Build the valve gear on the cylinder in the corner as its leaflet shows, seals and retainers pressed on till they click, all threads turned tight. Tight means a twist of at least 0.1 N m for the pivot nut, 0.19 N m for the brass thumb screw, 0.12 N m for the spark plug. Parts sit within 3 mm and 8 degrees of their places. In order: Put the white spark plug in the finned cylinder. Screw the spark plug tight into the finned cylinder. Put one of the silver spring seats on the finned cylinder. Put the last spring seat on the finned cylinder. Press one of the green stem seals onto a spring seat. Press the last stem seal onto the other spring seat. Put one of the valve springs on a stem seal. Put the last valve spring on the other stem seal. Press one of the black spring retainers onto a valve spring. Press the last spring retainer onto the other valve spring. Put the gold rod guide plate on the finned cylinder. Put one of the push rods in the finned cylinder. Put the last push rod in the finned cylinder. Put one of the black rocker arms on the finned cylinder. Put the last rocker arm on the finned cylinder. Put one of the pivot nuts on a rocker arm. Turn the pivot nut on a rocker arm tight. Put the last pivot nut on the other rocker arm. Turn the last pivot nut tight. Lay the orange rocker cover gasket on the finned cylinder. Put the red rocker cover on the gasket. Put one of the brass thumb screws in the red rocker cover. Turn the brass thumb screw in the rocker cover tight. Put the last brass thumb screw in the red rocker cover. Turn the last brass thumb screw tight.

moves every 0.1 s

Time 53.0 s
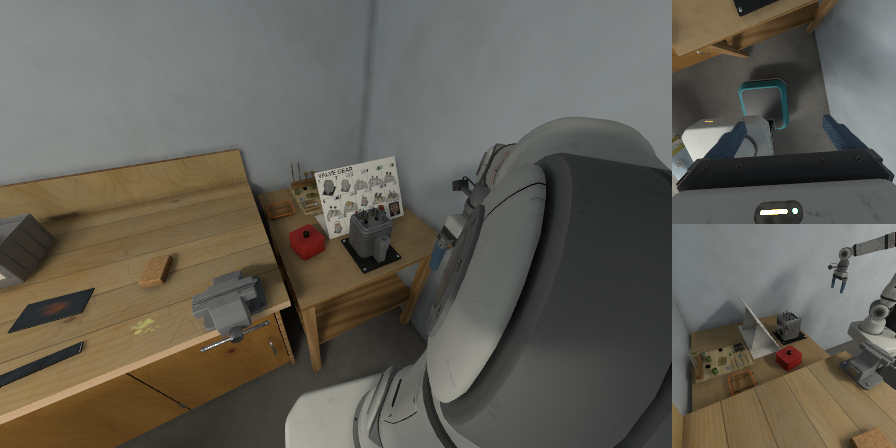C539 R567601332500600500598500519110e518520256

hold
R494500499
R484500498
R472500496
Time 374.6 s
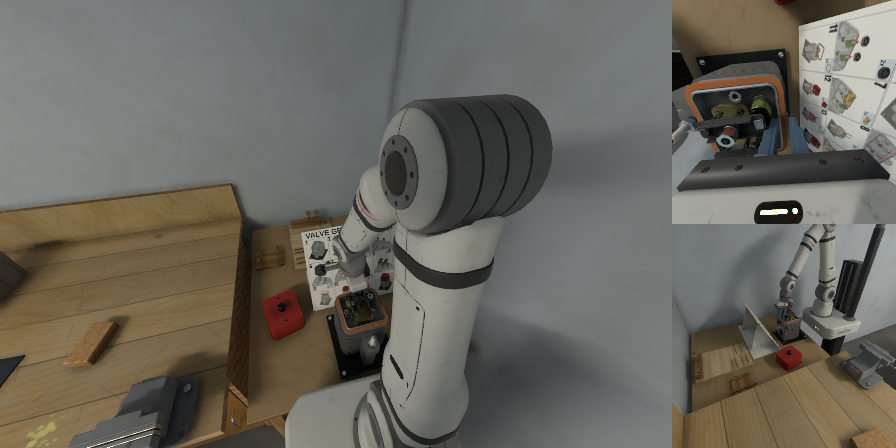C539 R512654351513599511476492597016e519522290

hold
hold
hold
hold
hold
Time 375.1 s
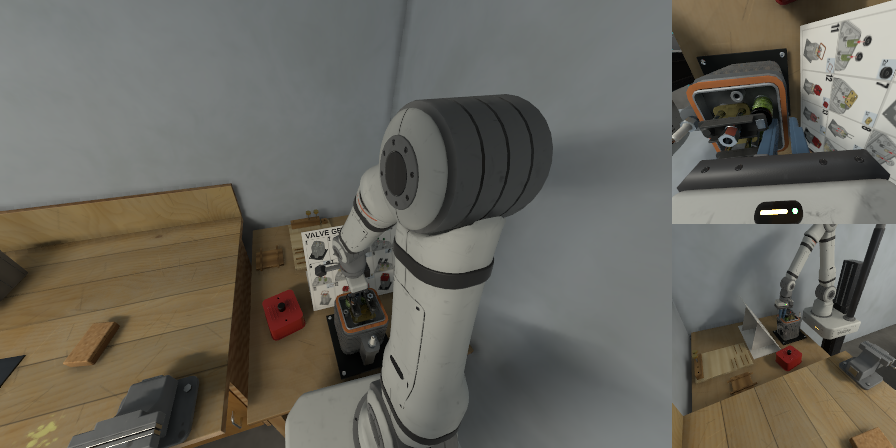C539 R512655350513599511476492597015e519522290

R499490500
R499478500
R497464500500502501500
R494459501500507503500
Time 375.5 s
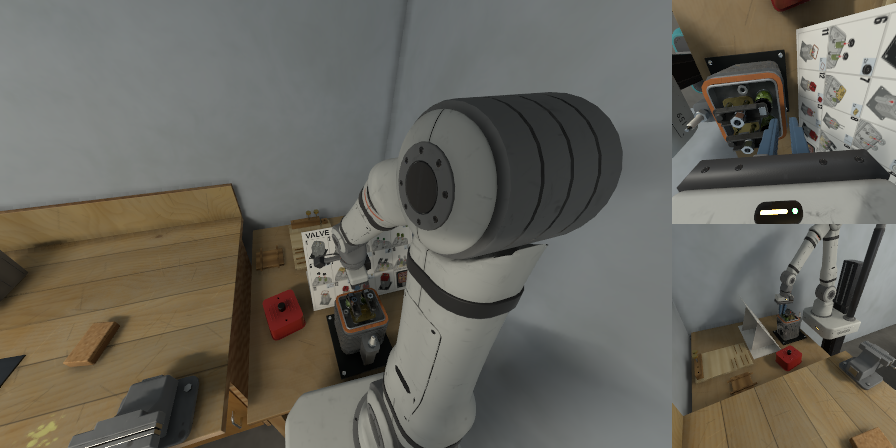C539 R511644350512599511478492597015e521520283

R480470502500523508500
R464487502499539513525
R457501503497547514500
R458508502494549514500
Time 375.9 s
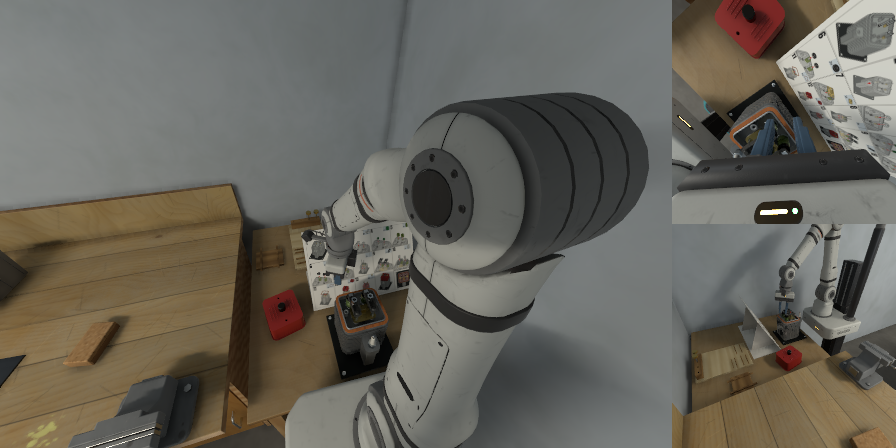C539 R499638351501600507525493596026e521520280

R459513501492549514500
R460515501490549513500
R462517500487549511500
R463518500485549509500
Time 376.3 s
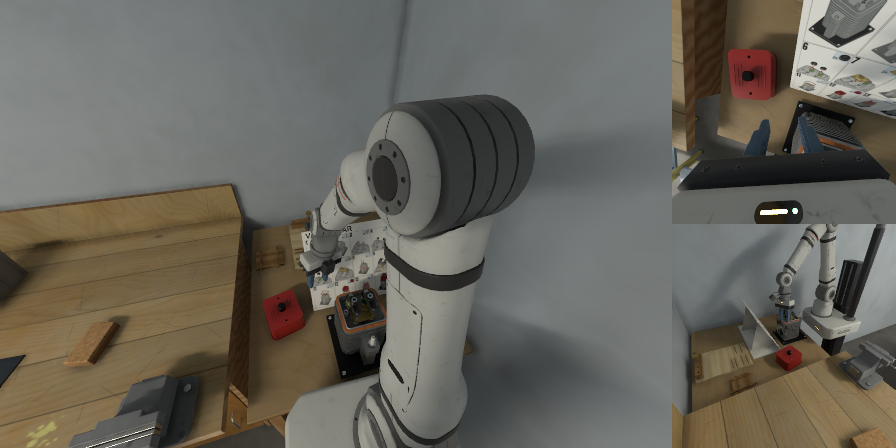C539 R480645352483599497586516548040e516522290

R464520500484549508500
R465521500483548506500
R466522499481548505500
R467522499479547504500
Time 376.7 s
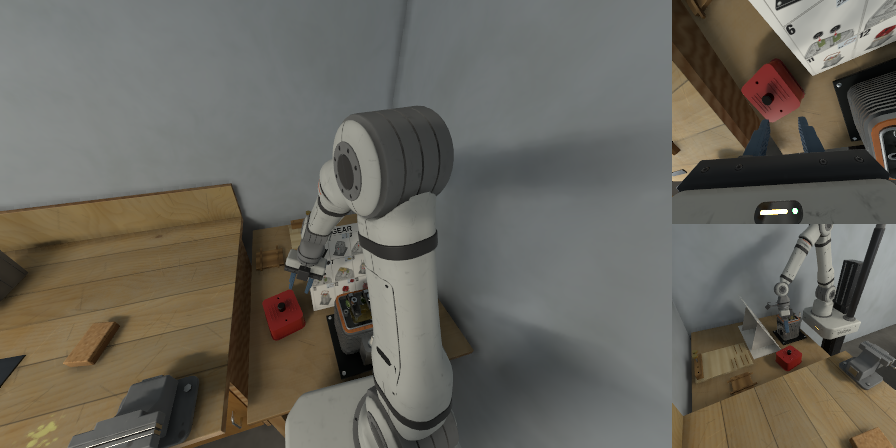C539 R465654351470595488593527477040e510526302

R468523499478547502500
R470524499477546500500
R472526499478544498500
R476528499480539497500
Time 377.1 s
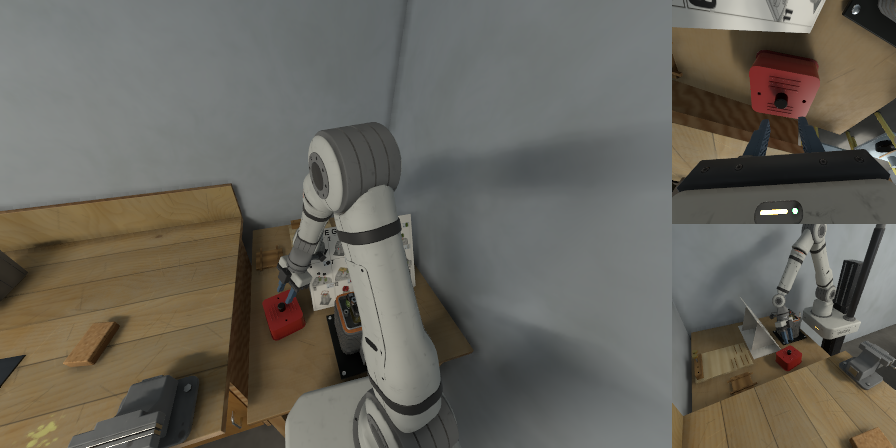C539 R454662351461590481564512424040e502533314

R485526499486526498500
R493522500493513499500
R499512500
R500504500
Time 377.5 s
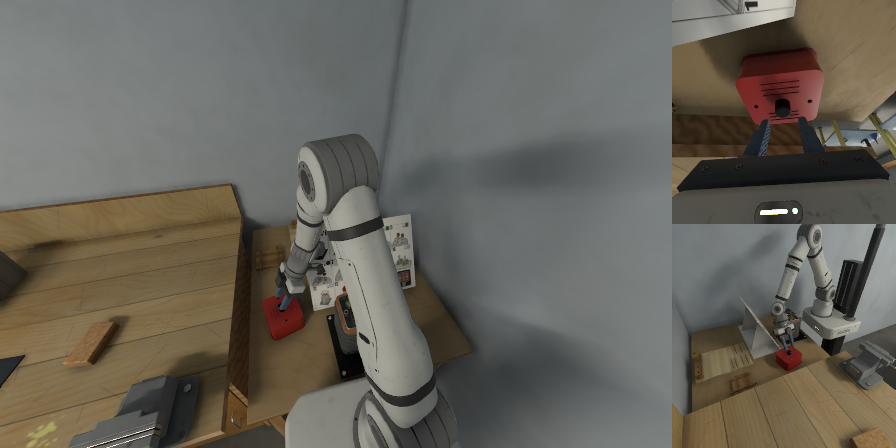C539 R449671351458588479543500410040e497539321

hold
hold
R498506499500499500500
R496512498500498500500
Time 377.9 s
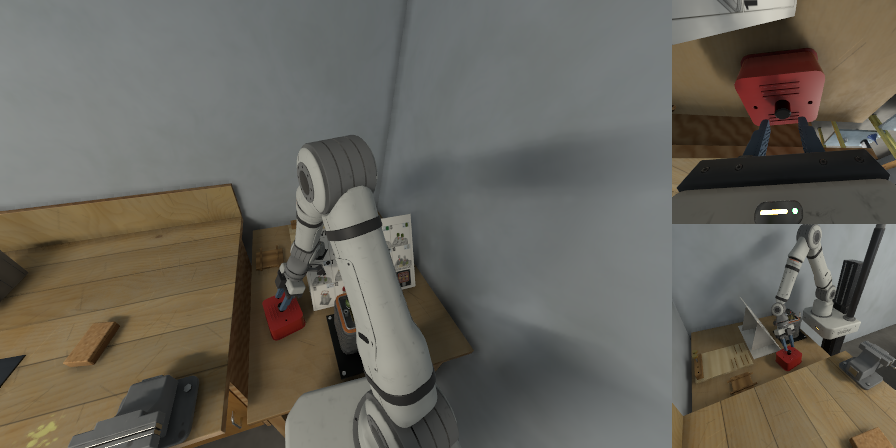C539 R449673351458588479544500410040e496540322

R497514499501498500500
R499512500
R501510500
R500508500
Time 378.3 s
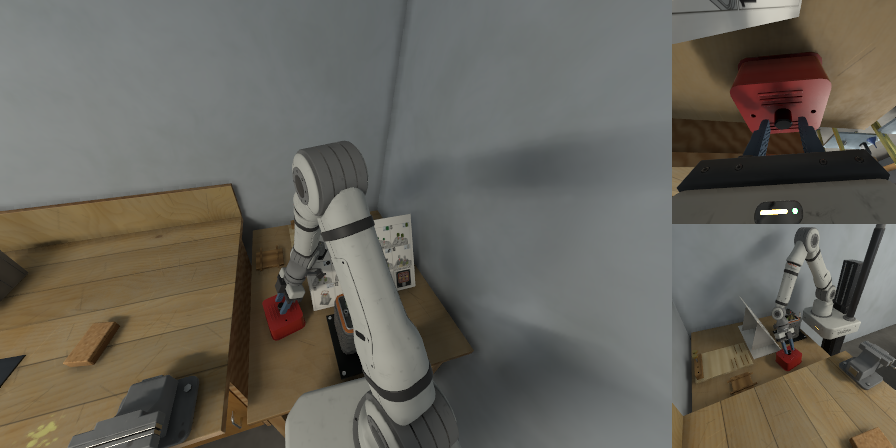C539 R448678351458588479545501411040e494543325

R500506500
R500504500
hold
hold
R500499500500500500460
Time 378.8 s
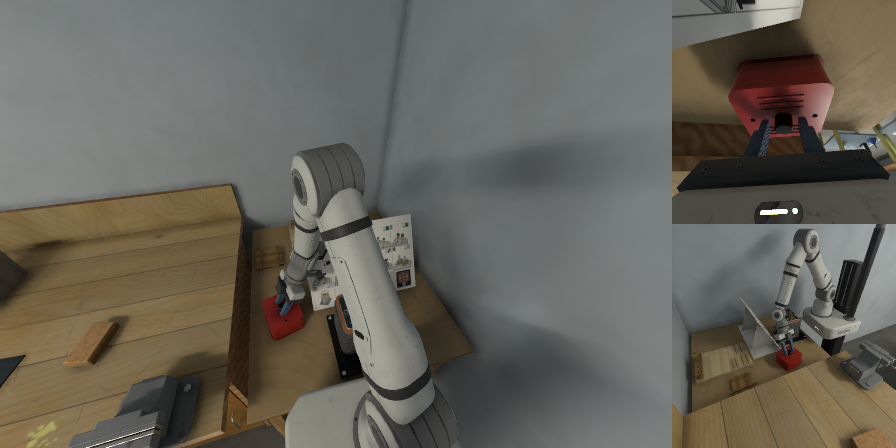C539 R448679351458588479545501411040e494544326

hold
hold
hold
hold
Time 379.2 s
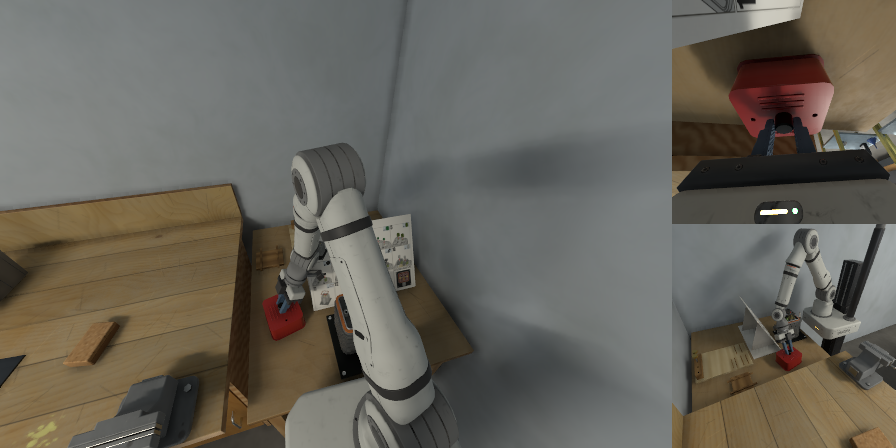C539 R448679351458588479546501411026e494544326

hold
hold
hold
R501490500
R502479499500498500500
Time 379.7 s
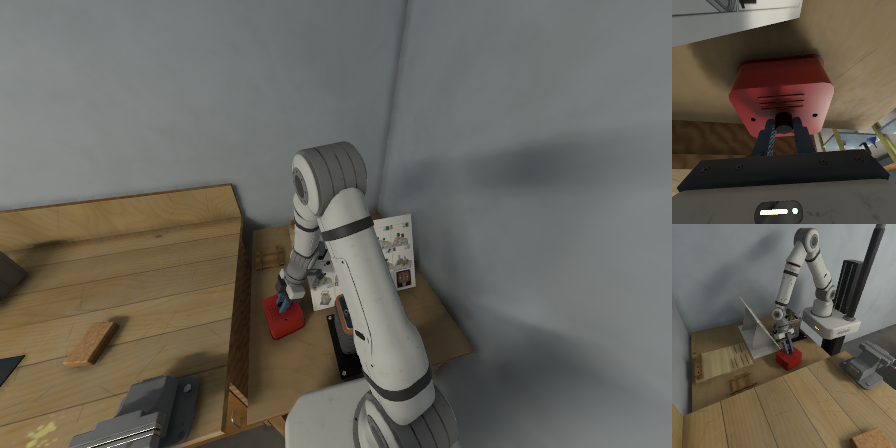C539 R449677351458588479546501411025e494543325

R505464497501493501500
R510454495502488502500
R516445493502483503500
R522439491503480502500
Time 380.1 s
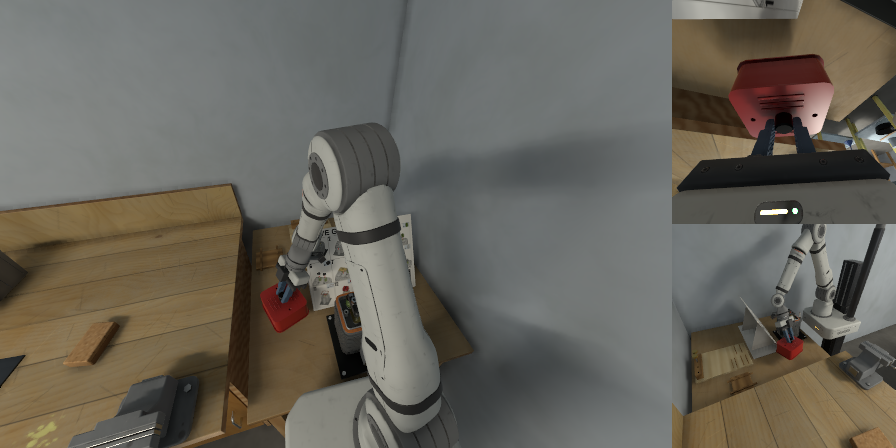C539 R454657348461588474562504422025e502534314

R525438490503477501500
R528439490503476501500
R532442490503475500500
R537444490503474500500
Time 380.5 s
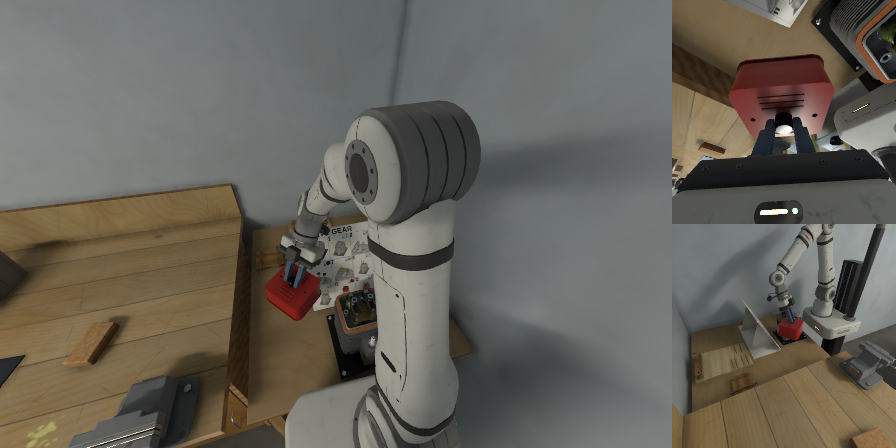C539 R467632344472590466585507448025e512524297

R541448490502473499500
R546453490501472498500
R552461490500471497500
R558470489499471497500
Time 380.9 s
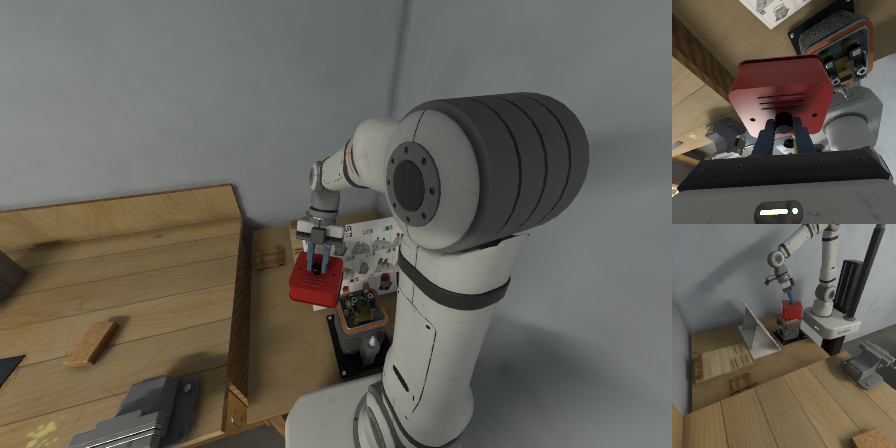C539 R487614339490591460599505486025e519521285

R562482490498472497500
R563494491497474497500
R554507493496479497500
R541515495496485498500
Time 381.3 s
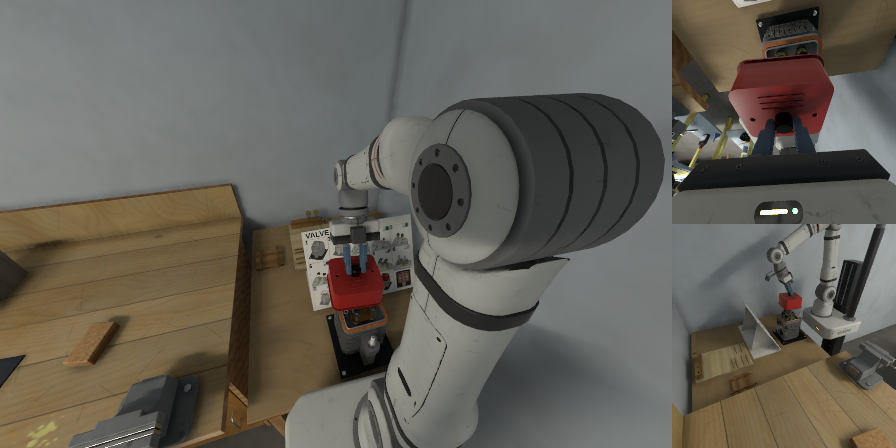C539 R511614336507589456598501518025e522520280

R523518497497491499500
R510518499499496499500
R503511499
hold
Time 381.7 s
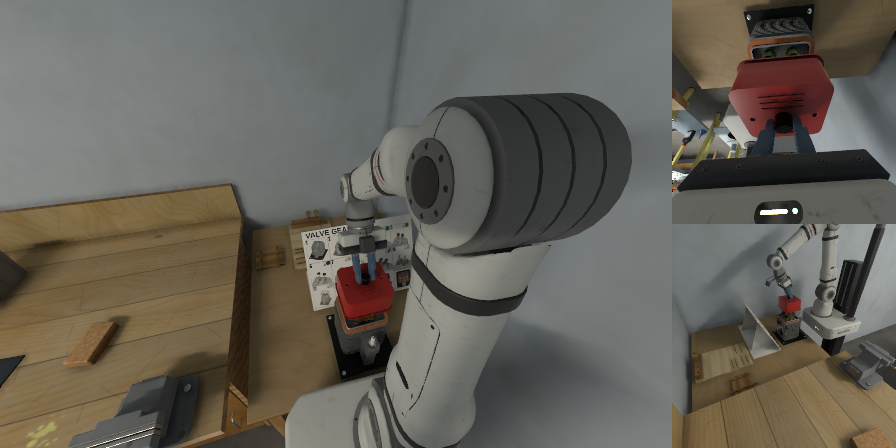C539 R516620335511588455597500524025e523520283

R500499500
hold
hold
R500501501
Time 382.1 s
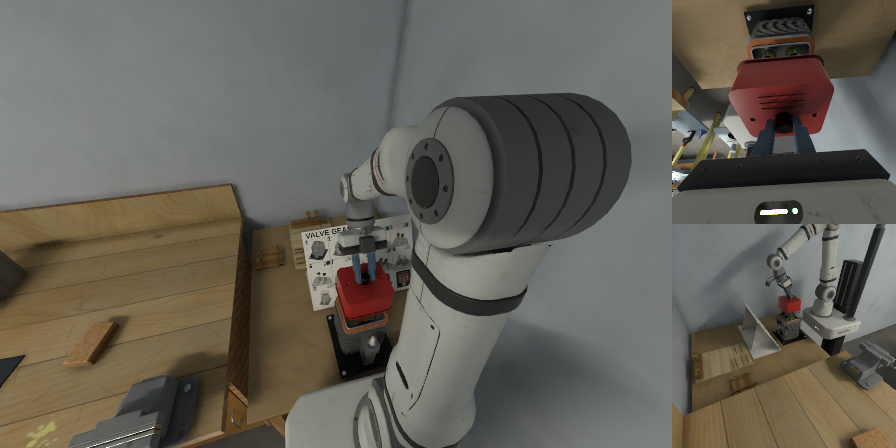C539 R515620335511588455597500524025e523520283

R500504501
R500508501
R500512501
R500517500
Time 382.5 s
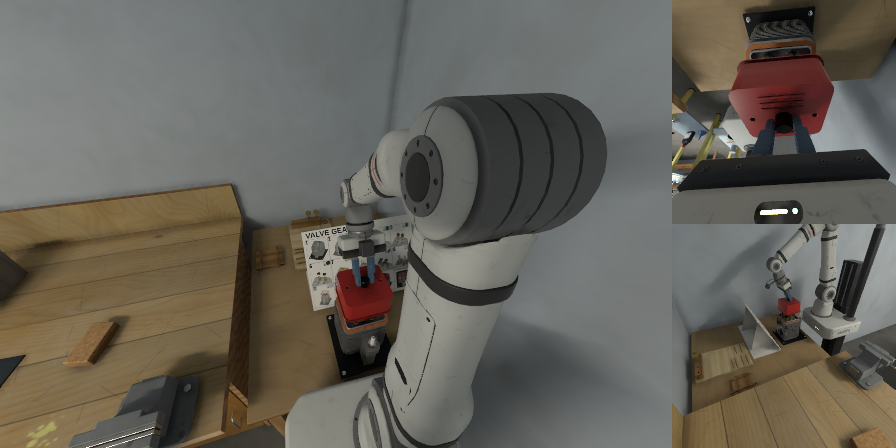C539 R515624336511588455597500524025e522521286

R500521500
R500522500
R500521499
R500518499
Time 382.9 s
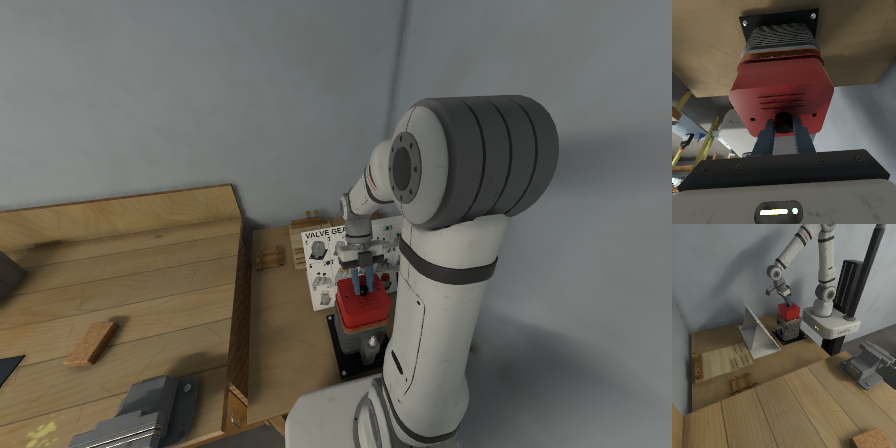C539 R515633336511588455597501524025e521522291

R500514500
R500510500
R500506500
R500502500
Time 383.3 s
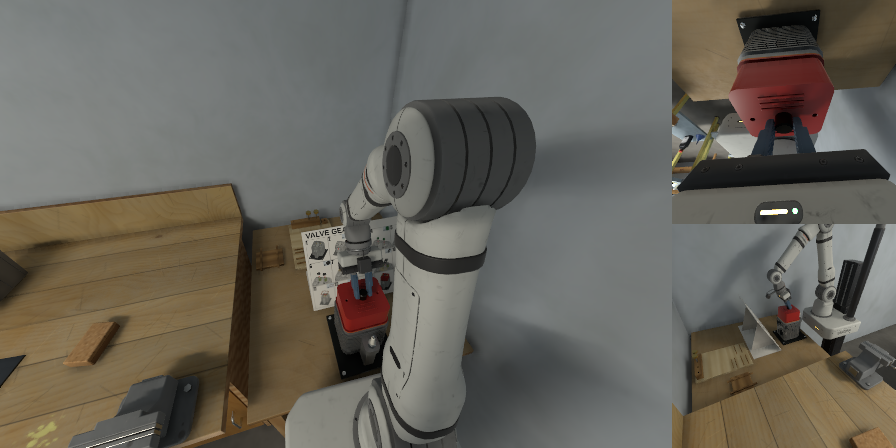C539 R515638336511588455597500524025e521523295

R500501500
hold
hold
R500502500500499501510
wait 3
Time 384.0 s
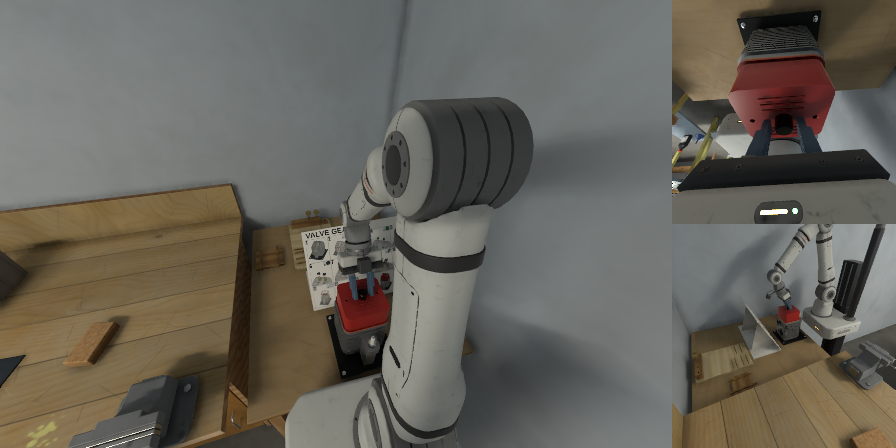C539 R515639336511588455597501524035e521523295

hold
hold
hold
hold
R500490500
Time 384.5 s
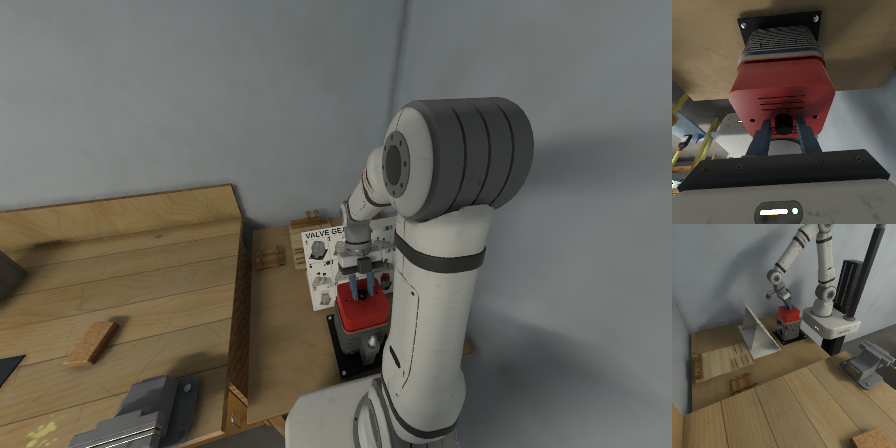C539 R515638336511588455597501525035e521523295

R499480502
R496471511501496502500
R491469523502490505500
R485471539503482508500
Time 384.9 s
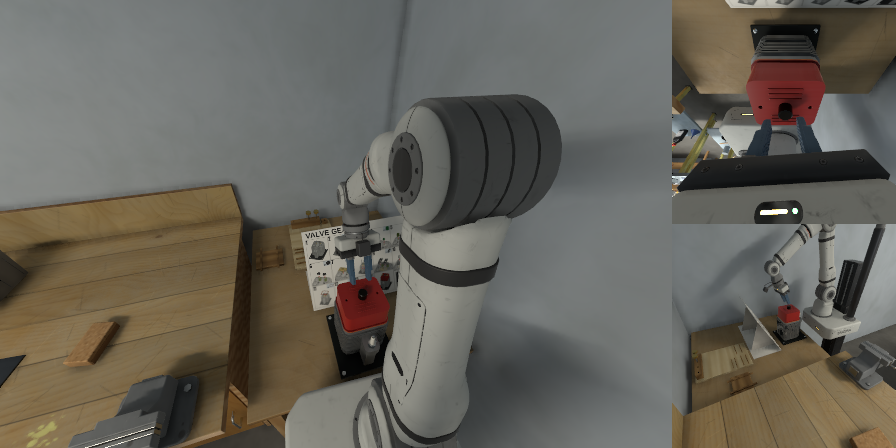C539 R513626343511590458594505534035e521522291

R481475551505476511495
R479480559506472512500
R478485560507471511500
R477490561508469510500
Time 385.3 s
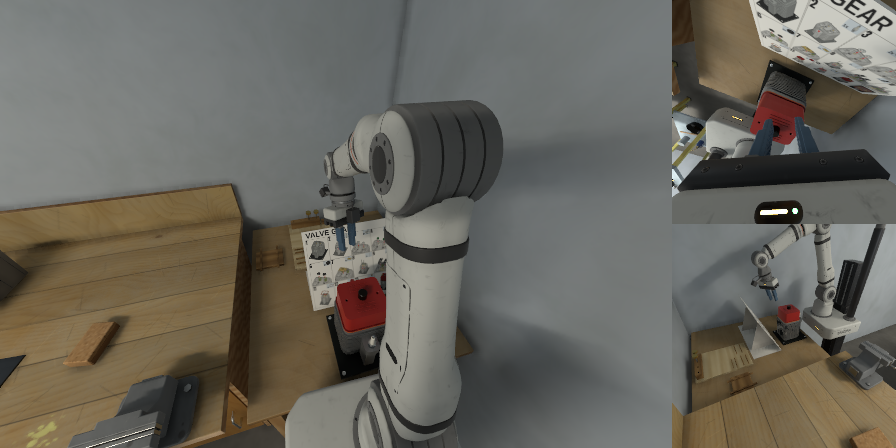C539 R504618367510595470571514569030e518524300

R476494562508468510500
R476499562509466509500
R477503563510466508500
R477506562511465507500
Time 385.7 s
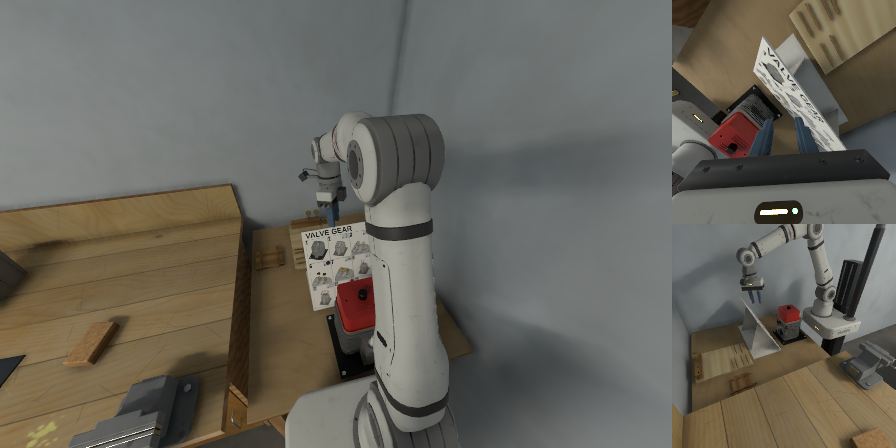C539 R495618393509599487529510595030e513530313

R477509562511464506500
R477513561512464504500
R477517561512464502500
R477520560513463501500
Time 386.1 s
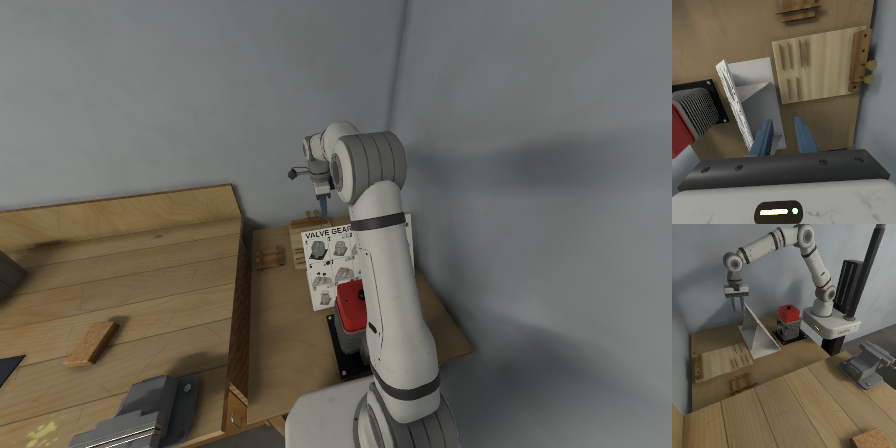C539 R485623418506600507476495597030e508540327

R477522559514463499500
R478525558515464497500
R478527557515464496500
R479530556515464494500
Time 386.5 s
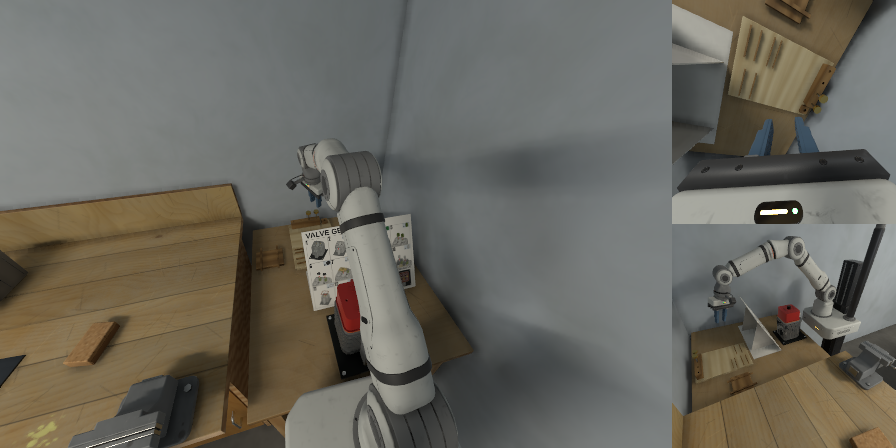C539 R476633443501596527430481569030e504552339

R480532555516465492500
R480535554517466491500
R480537552517467489500
R481540550517468487500
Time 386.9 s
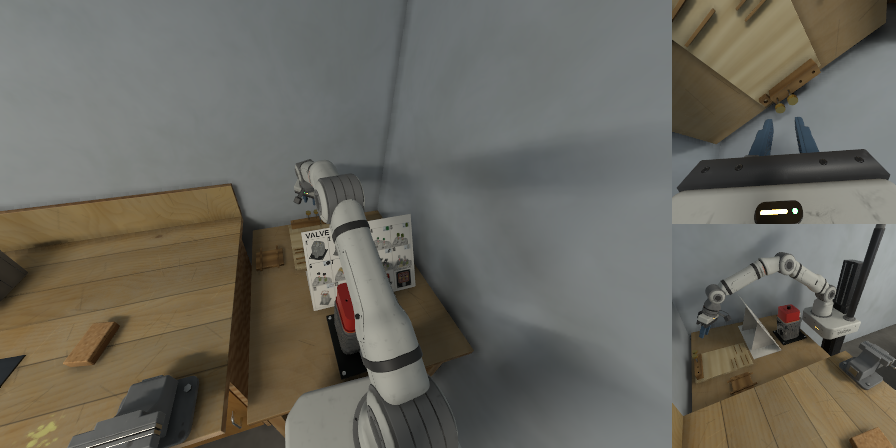C539 R468648465497588547404484523030e499569350

R482541547517470487500
R485539539515475489500
R489534529512482491500
R494527516508489494500
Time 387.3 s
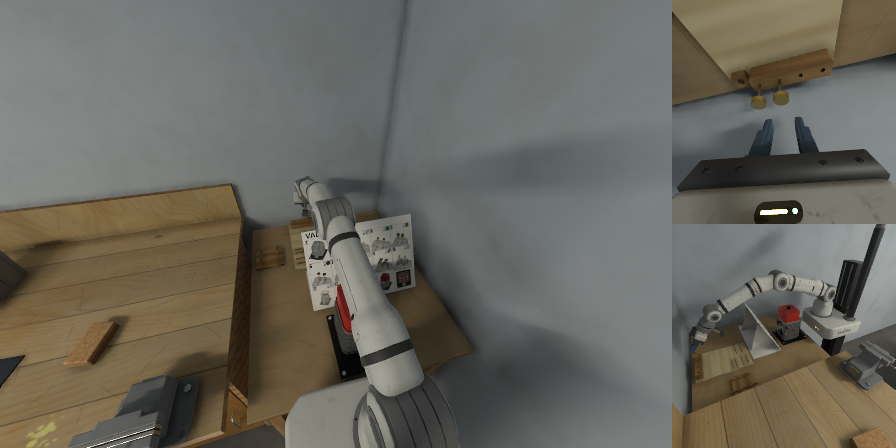C539 R462663480492579561401498490030e496589359

R498521507505495497500
R500512502
hold
hold
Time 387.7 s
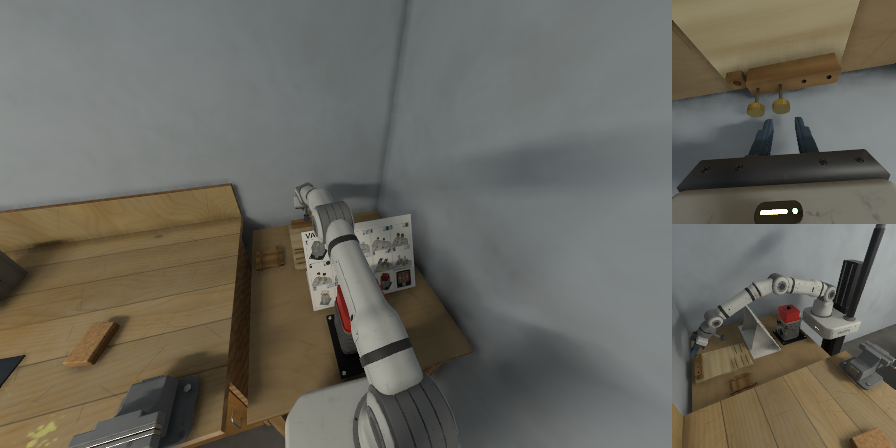C539 R462667481492577563401500487030e495593360

hold
R501507499
R502514498499499500500
R502516498
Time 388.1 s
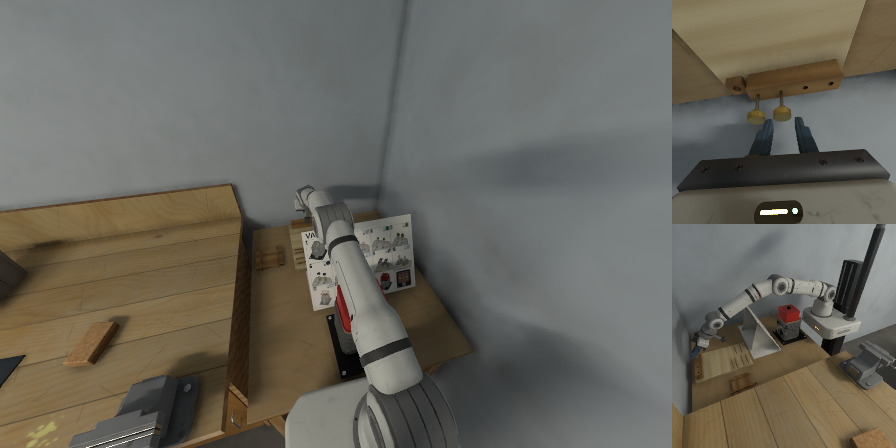C539 R463671480491578562401500486030e496594360

R502512500
R501508500
R500506500
hold
